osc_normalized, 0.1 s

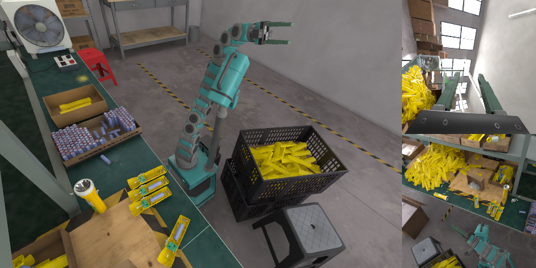R -152 287 626, 11 95 29, -6 -29 96, 44. Camera 553 631 829, -49 -49 -72, -77 63 9

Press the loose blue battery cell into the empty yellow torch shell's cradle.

[0.135, -0.066, 0.018, -0.011, 0.031, -0.043, -0.10]
